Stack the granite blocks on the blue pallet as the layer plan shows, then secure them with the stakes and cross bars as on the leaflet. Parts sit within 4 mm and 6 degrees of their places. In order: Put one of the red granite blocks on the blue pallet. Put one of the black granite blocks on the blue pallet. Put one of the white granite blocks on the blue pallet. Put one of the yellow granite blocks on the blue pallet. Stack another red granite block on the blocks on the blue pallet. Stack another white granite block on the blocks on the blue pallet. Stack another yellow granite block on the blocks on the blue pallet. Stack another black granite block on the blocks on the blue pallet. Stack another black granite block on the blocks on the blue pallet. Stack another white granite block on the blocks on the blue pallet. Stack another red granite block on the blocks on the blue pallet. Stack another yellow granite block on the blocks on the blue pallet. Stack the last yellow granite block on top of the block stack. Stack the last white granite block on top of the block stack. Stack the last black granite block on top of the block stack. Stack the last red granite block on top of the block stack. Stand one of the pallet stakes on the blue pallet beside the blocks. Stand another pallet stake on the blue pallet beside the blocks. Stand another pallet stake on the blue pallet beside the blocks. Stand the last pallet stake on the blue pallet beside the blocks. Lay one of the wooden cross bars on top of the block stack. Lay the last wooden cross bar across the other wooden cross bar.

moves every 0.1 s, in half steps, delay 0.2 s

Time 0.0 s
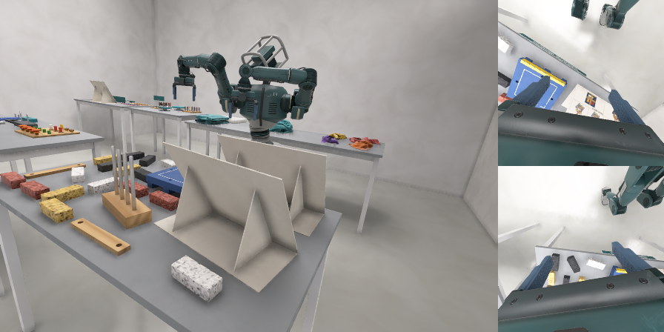C517 R404520637501600500599499484110e456468585 L494532552500600501599500483110e570479559

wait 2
R499500502502500501500
R500500506504502501500
R499498510506504500500
R497498514508504501500e490516492
R499496516511506499500e487522489
R499496521513508500500e486526487
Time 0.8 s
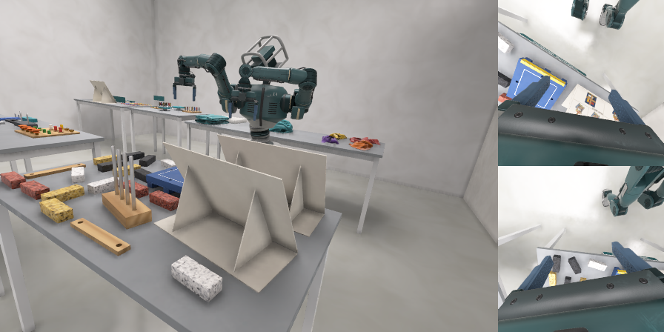C517 R404519638500600503598500482110e456470584 L494532552500600501599500483110e570479559

R498494525516508501500e484530486
R497492528518510502500e484534484
R498488529520510503500e482538483
R500486532524512504500e482544483
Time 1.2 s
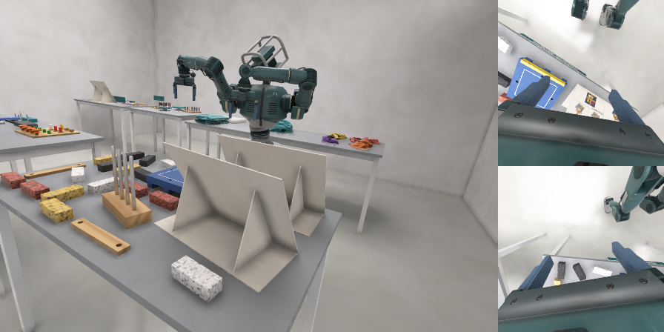C517 R403518643500599514597503477110e452476581 L494532552500600501599500483110e570479559

R501482534526512505500e478550484
R502478537528514503500e475556485
R503472535532514505500e475560487
R503466535534514505500e472566488
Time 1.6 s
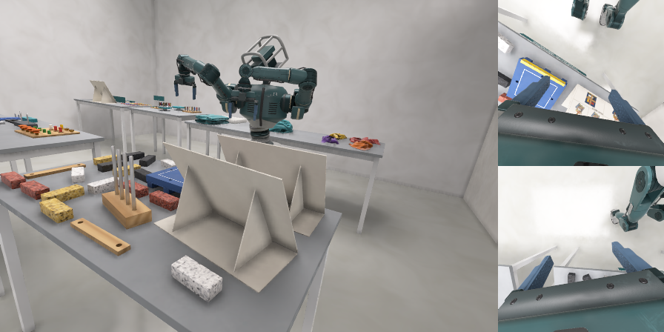C517 R403515650499595530595511470110e448486578 L494532552500600501599500483110e570479559

R506462532536516506500e474568491
R509458529539516509500e474574495
R511450525541516510500e473576499
R512444519543516510500e469584504
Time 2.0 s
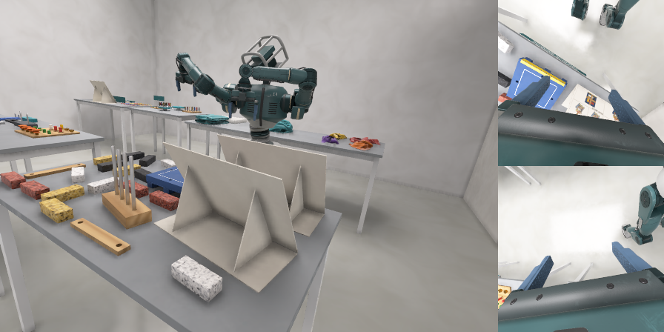C517 R404508657500585553590523464110e442500576 L494532552500600501599500483110e570479559

R515440512545516511500e469584510
R516436501549516512500e471588516
R520434492550516513500e474588521
R522432480554514514500e473592529
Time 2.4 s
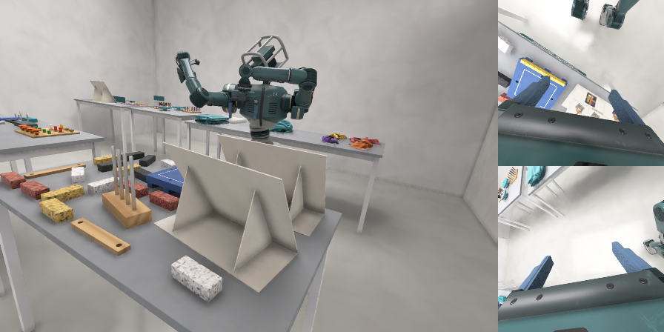C517 R407494660501560580582545465110e436517578 L494532552500600501599500483110e570479559

R526432469556514517500e472592537
R528434455557512518500e472590545
R528440442557510518500e474588552
R531448428561510521500e475586561
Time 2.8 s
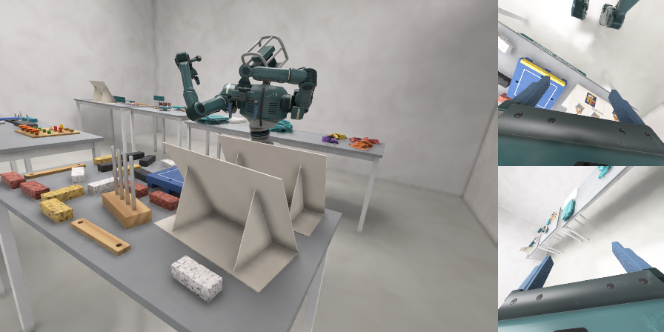C517 R412480654504525597573566480110e431536585 L494532552500600501599500483110e570479559

R533456416562508523500e475580567
R536466402566504525500e477576574
R538482390567498527500e478570581
R542500383568490530500e478564588
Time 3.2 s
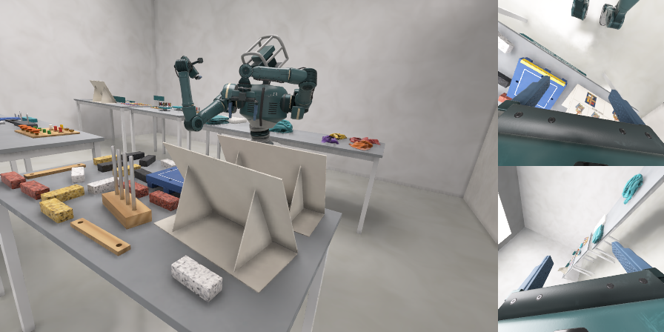C517 R418472640508487599562578506110e426553599 L494532552500600501599500483110e570479559

R545518376571484533500e478556594
R546540372574478532500e480546597
R551562370576472530500e481536599
R555580364580466525500e480524595
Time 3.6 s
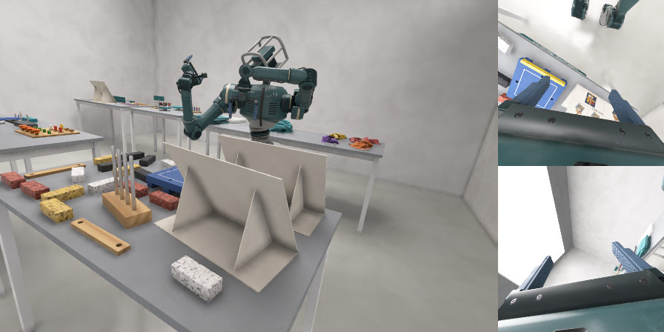C517 R428474612507437577538573556110e421565618 L494532552500600501599500483110e570479559

R556584363581468517500e474504576
R552584355584478514500e462482555
R547590349584496520500e450462540
R551598359579510535500e442442529
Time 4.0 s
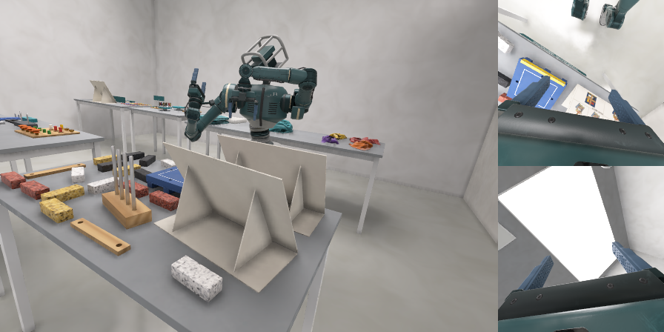C517 R438489587505408538515538591110e416567634 L494532552500600501599500483110e570479559

R566596394556520557500e436424514
R582582439527522581500e434408501
R582570482499520597500e438398496
R573568510481512599500e448398497
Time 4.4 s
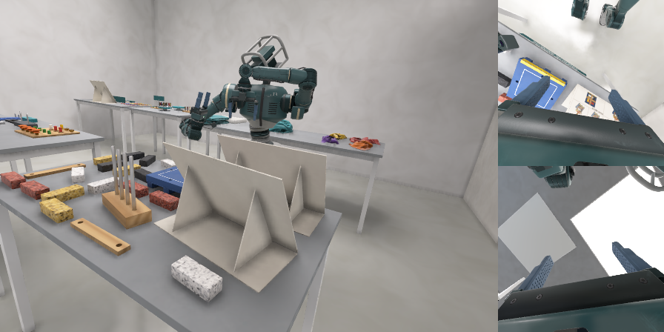C517 R453511561542410489520497598110e404553637 L494532552500600501599500483110e570479559

R560568529472502594500e463412498
R553568542467492584500e474428495
R549568548464482574500e484448492
R540568550463476570500e490458486
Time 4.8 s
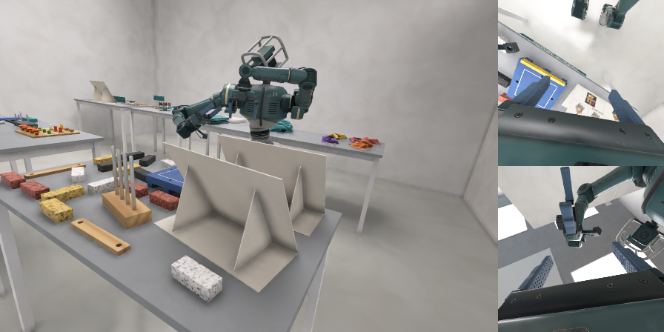C517 R467525566589454499515527595110e396535636 L494532552500600501599500483110e570479559

R527572545467476567500e492460487
R510576539467476565500e492462491
R493576533470478564500e494462492
R478574522470480562500e496466494
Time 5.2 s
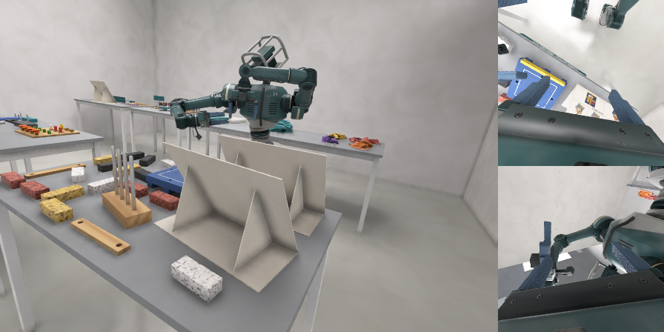C517 R473540575598502521480549585110e394527634 L494532552500600501599500483110e570479559

R466570514472482558500e495466496
R453566507474484559500e496468499
R445558500475486555500e496468501
R438550496476488553500e497470503
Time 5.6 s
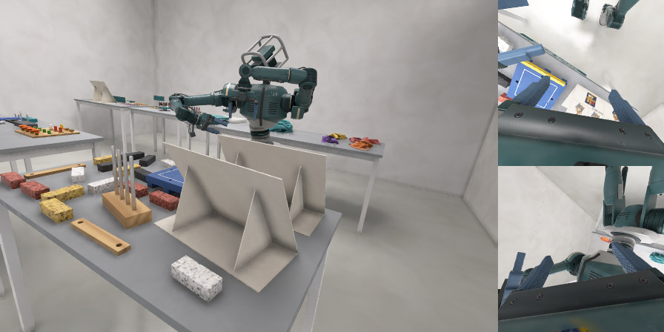C517 R468553579586542528452551572110e393520633 L494533552500600501599500483110e570479559

R434542490478490552500e496474505
R432532487479492548500e498478506
R431528485481492544500e496478505
R434520484481494542500e498480506
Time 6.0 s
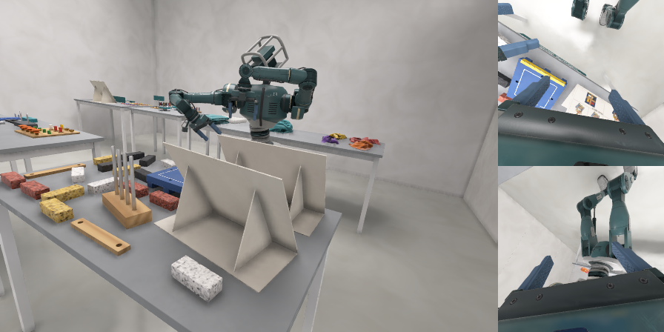C517 R453564577558578524427537557110e392515634 L494532552500600501599500483110e570479559

R434512482482494540500e498484506
R436506482483496537500e502486507
R440504484486496533500e502482507
R444500483487498532500e498488506
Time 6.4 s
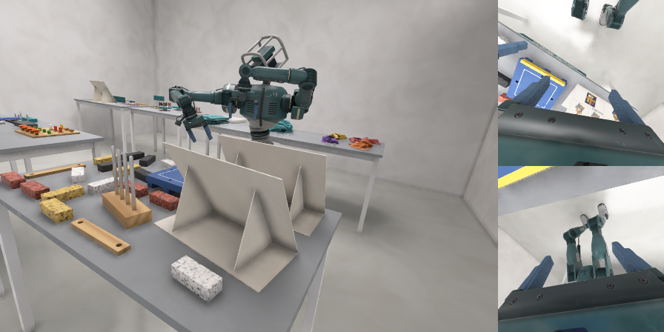C517 R440567574533593514416522550110e392511635 L494532552500600501599500483110e570479559

R450496485488498528500e500492506
R454494486490498524500e500488506
R460492488491498520500
R468492489492500518500
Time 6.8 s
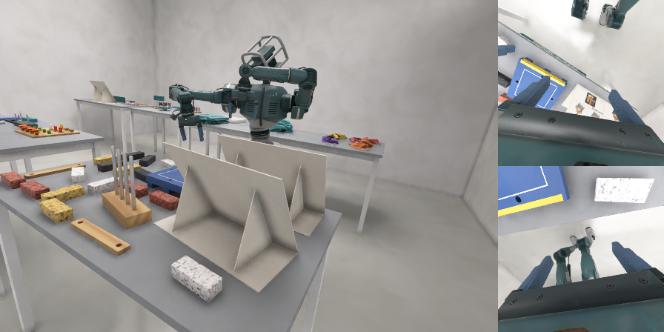C517 R429567570513599506412509547110e392508637 L494532552500600501599500483110e570479559

R473494493493500514500
R479494493494500511500
R485496495497500509500
R491498497498500506500
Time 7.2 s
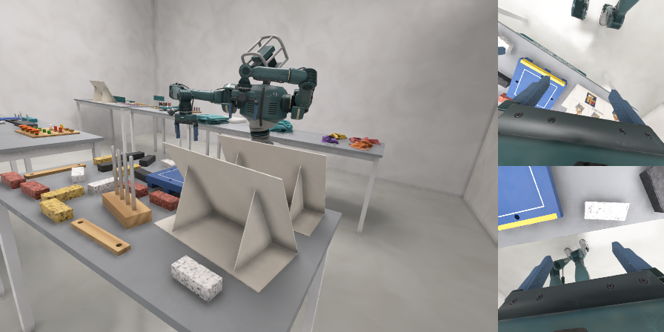C517 R423566569504600502412502547110e392508638 L494532552500600501599500483110e570479559

hold
hold
hold
R500502500 L500502500
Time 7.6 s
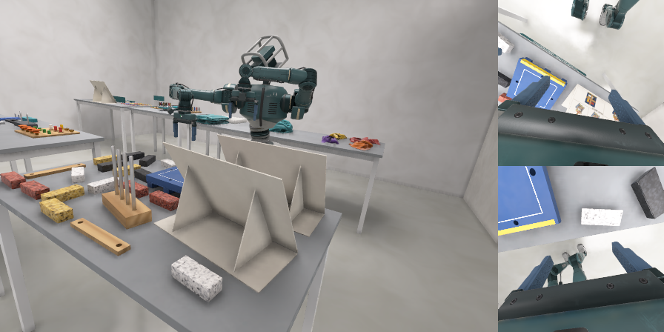C517 R422565568500600500412500547110e392508638 L494532552500600501599500483110e570479559

R500512500e500506500 L500512500e500512500
R500530500e500522500 L500530500e500530500
R500546500e500540500 L500546500e500544500
R500554500e500548500 L500554500e501550498
R500554500e500548500 L500554500e501548498
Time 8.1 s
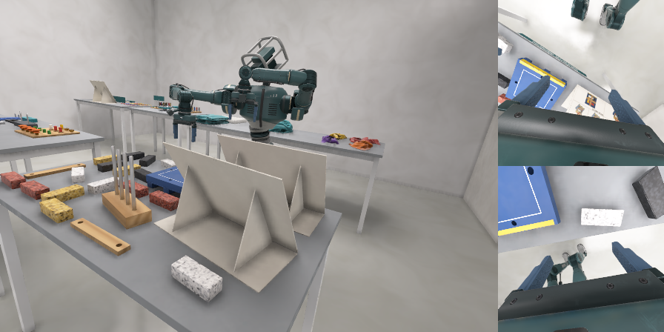C517 R422569568500600500412500547110e392512638 L494537552500600501599500483110e570484559

R500546500e500544500 L500548500e501546498
R500540500e500542500 L500540500e500542500
R500528500e500540500 L500528500e499536502
R500514500 Le499520504
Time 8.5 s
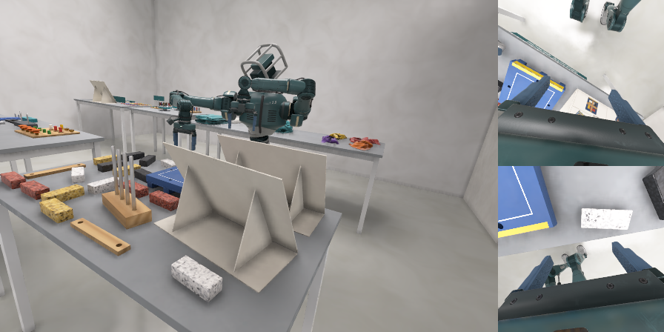C517 R422581568500600500412500547110e392521638 L494548552500600501599500483110e570494559

L500502500
hold
hold
hold
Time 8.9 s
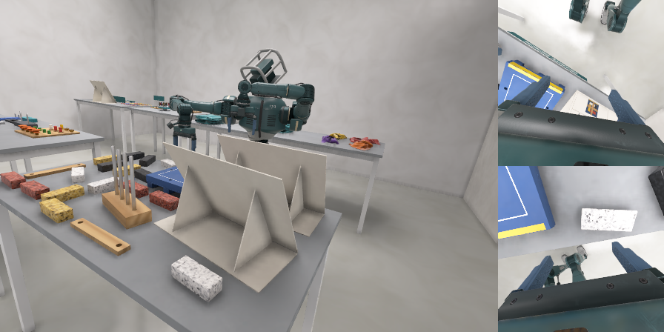C517 R422582568500600500412500547110e392525638 L494550552500600501599500483110e570497559

hold
B501498500
B503494499
B506490498
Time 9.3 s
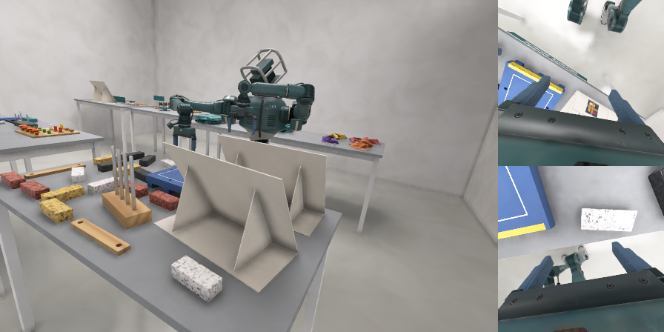C517 R421583568500600500412500547110e392525638 L494550552500600501599500483110e569497559

B508487497
B510483497
B512479497
B514476496
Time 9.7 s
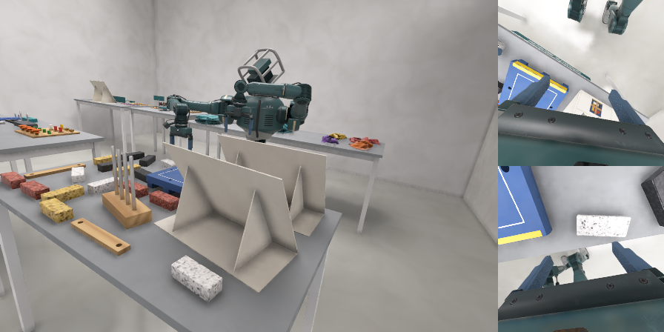C517 R415583567500600500412500547110e386525636 L488550550500600501598500482110e563497557

B516473495
B517471494
B519468494
B520465494
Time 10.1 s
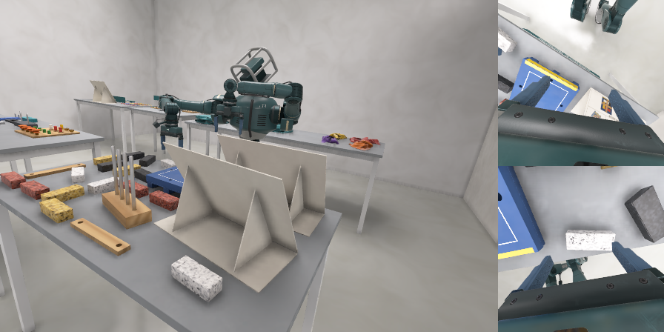C517 R400583563500600500413500549110e374525634 L473550546500600501598500481110e550497552

B521464494
B522463493
B523461493
B524459493
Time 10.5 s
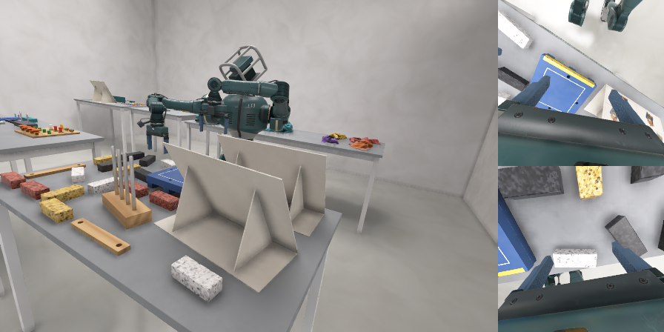C517 R384583560500600500413500550110e358525631 L456550541500600501598500479110e532497545

B524459493
B523460492
B523460492
B523460493
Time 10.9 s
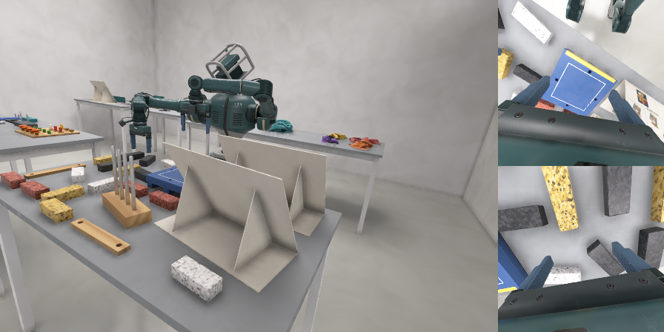C517 R364583556500600500415500552110e339525627 L436550536500600501597500477110e511497538

B523462494
B522464494
B521465493
B519466494
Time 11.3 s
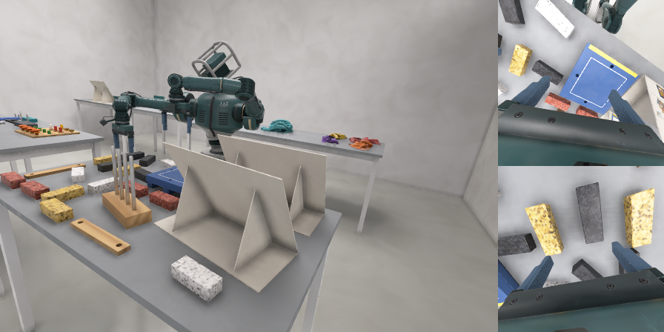C517 R345583553500600500416500554110e321525624 L416550531500600501597500475110e492497532

B517469494
B516472495
B515475495
B513478496
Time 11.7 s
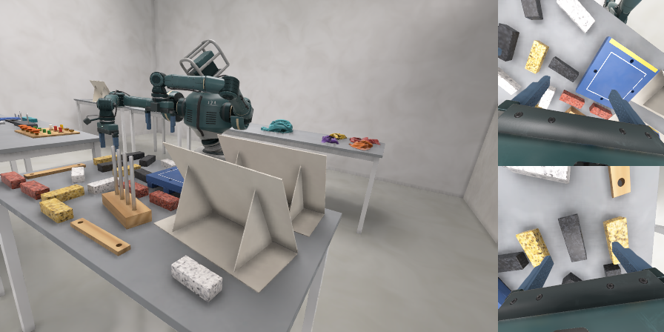C517 R329583551500600500417500555110e306525623 L399550528500600501596500474110e475497528

B511481497
B509485498
B507489498
B504493498
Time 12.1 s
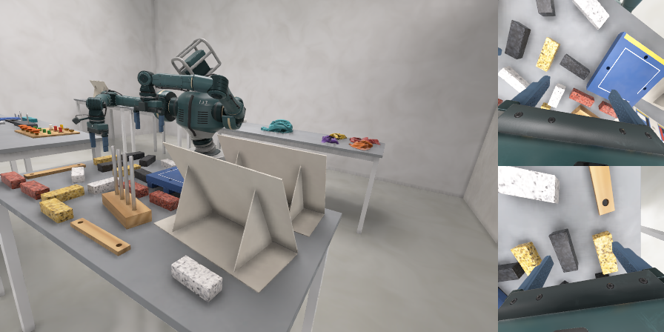C517 R319583549500600500417500556110e297525622 L389550526500600501596500473110e465497525

hold
hold
hold
hold
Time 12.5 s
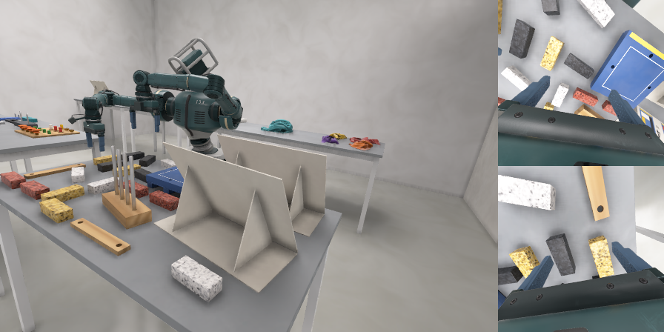C517 R317583549500600500417500556110e295525622 L387550526500600501596500472110e463497524

hold
R503502499 L504506493500496500500
R509506499500500500460 L513512481500488500460
R518510498 L524524462500478500500
R525516494 L533536446500468500500
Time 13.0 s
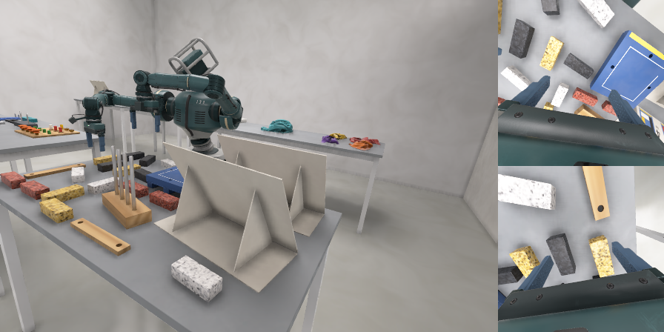C517 R317583549500600500417500556109e295525621 L388551525500600501597500474109e464497524

R535520491 L540544431500462500500
R539524490 L544548426500458500500
R539524490 L547550423500456500500
R536522493 L547550423500456500500
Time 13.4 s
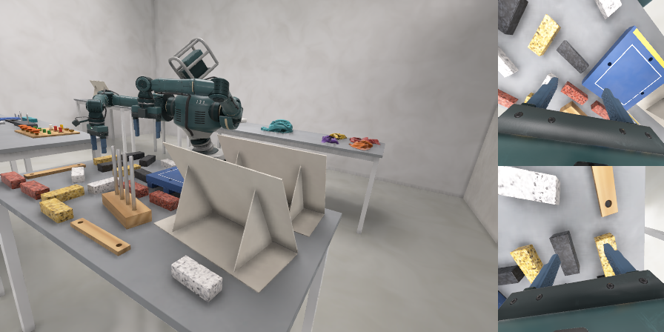C517 R324587547500600500417500556070e295525617 L396560511500600501600500502070e471502520

R532518494 L546550421498456499500
R525514496 L545548424498456499500
R516510497 L547550423500454500500e522522493
R510506497 L547550423500456500500
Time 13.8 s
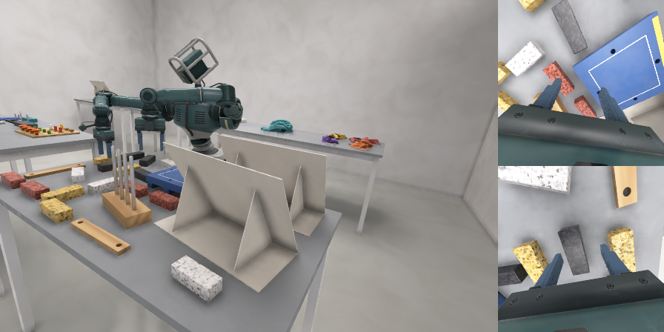C517 R331591546500600500417500556070e296526613 L406570495500600501594500534070e478508518

L547548423498456499500
L545548424498456499500
R500500500 L547550423498456499500
L544548426500458500500
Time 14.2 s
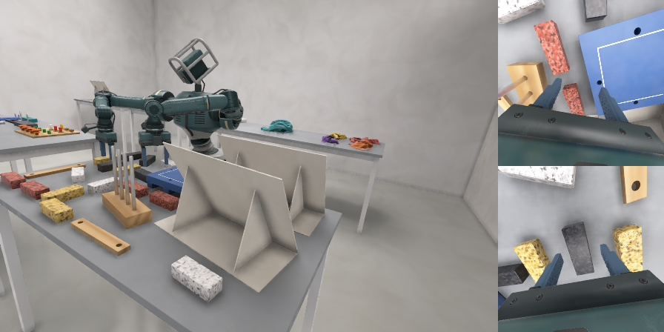C517 R332592546500600500417500556070e296526612 L416580478500600500578500562070e480513516

L540542433500462500500
L533534446500468500500
L524526462498478499500
L514516477498486499500
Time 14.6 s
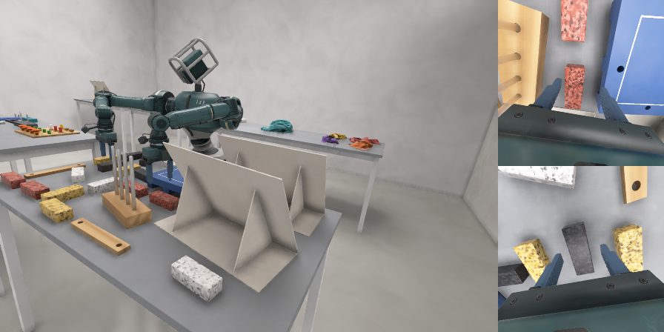C517 R332592546500600500417500556070e296526612 L423588466500600501561499580070e478521515

L506506489
hold
hold
hold
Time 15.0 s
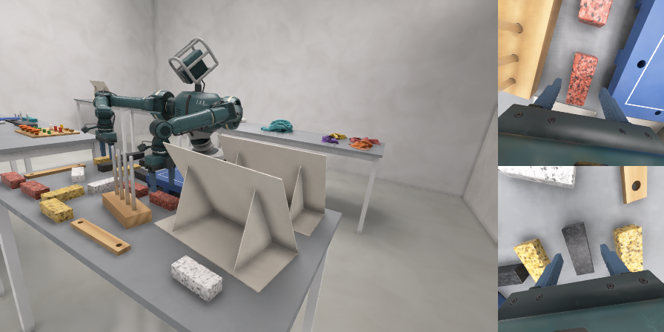C517 R332592546500600500417500556070e296526612 L426591461500600500553500585070e477523515

L499510502
L499522502499500502500
L499538502
L500544500
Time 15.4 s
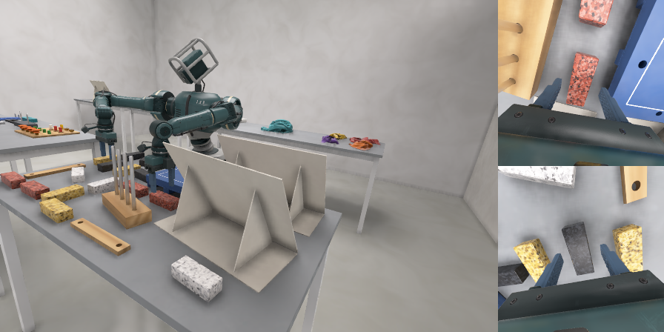C517 R332592546500600500417500556070e296526612 L426594462500600500553500585070e478524515

L500544500
L501542498500500500460
L500532500500500500460
L498522499500500500460
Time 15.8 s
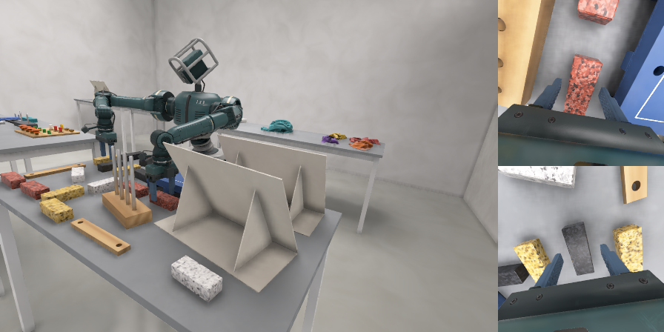C517 R332592546500600500417500556070e296526612 L426603462500600500553500585065e477528515

L498510499498500499460
L500504500500500500460
L500500500500500500460
L500500500500500500490
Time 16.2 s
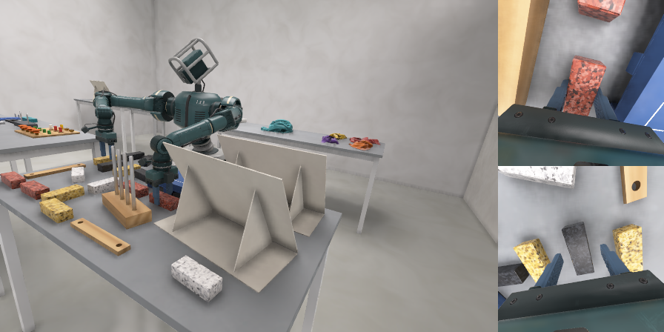C517 R332592546500600500417500556070e296526612 L426605461500600500553500585045e476530515

L500500500499500502490
L500500500500500500490
hold
hold
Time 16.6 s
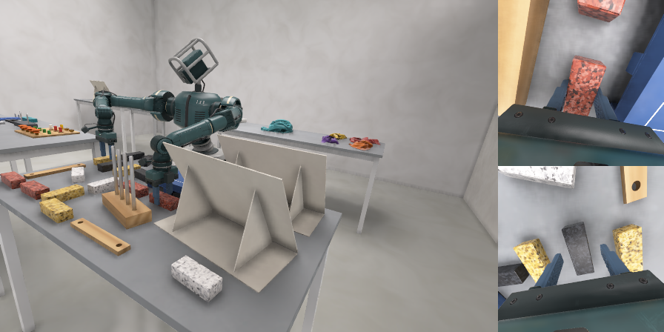C517 R332592546500600500417500556070e296526612 L426605461500600500553500585045e476530515

L499488502
L499470502
L500440500
L501416504
